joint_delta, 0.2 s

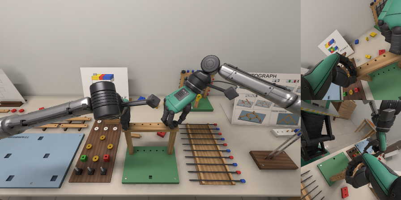R joints 75 46 -69 100 110 -82 -63, 422 -91 995, 1 0 -100, -40 92 -1, 21, tips 15 28 124, 24 64 125, 7 65 126, -10 40 66, -22 39 60. L joints 70 44 -70 131 40 -100 81, 421 89 996, 0 1 -100, -99 -12 0, 21, tips 15 -28 125, 24 -64 126, 6 -64 126, -10 -40 66, -22 -39 59. Torso joints 290. Base. Head 0 35. Camera 122 0 1355, 77 0 -64, 0 -100 0

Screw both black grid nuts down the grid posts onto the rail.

R490534504546471559596484t501505499i500499500m500497500r500500500l500500499 L495540511509530584399483t501486496i499507498m500505498r500500497l501499498 B500500500
